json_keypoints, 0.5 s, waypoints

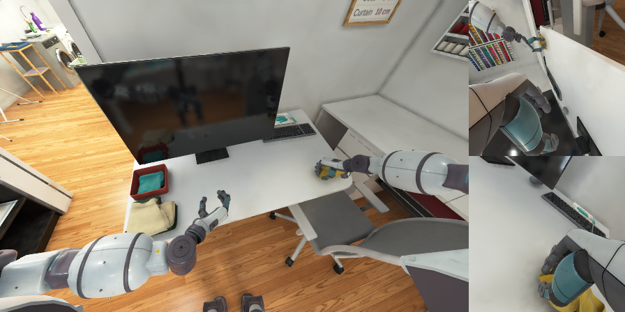R 597 -571 304, 0 0 -100, 95 32 0, 19, tips 22 40 152, 30 77 153, 6 81 154. L 430 61 446, 93 18 -33, -19 98 0, 46, tips 21 -25 153, 30 -91 155, 6 -92 155. Base. Head -5 48. Camera 105 -7 1072, 67 -6 -74, -9 -100 0
{"right": {"points": [597.3, -571.5, 424.4, 578.6, -577.5, 304.4, 615.4, -565.2, 304.3], "thumb": [22.0, 40.3, 151.8], "index": [29.9, 77.5, 153.4], "middle": [5.6, 81.5, 153.8]}, "left": {"points": [318.3, 39.7, 485.2, 423.4, 93.2, 445.7, 435.8, 28.7, 445.7], "thumb": [21.5, -25.3, 153.1], "index": [30.1, -91.2, 155.1], "middle": [5.6, -91.6, 154.5]}, "base": [0.0, 0.0, 0.000], "head": [-0.086, 0.836]}

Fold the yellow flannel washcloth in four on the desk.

{"right": {"points": [597.3, -571.5, 424.3, 587.5, -574.5, 304.4, 606.5, -568.2, 304.3], "thumb": [24.7, 71.3, 141.0], "index": [29.3, 56.0, 146.6], "middle": [6.4, 68.3, 149.9]}, "left": {"points": [318.3, 39.6, 485.3, 423.4, 93.4, 445.8, 435.8, 28.5, 445.7], "thumb": [21.8, -25.6, 153.1], "index": [30.1, -91.3, 155.0], "middle": [5.6, -91.7, 154.5]}, "base": [-0.1, 0.0, 0.000]}
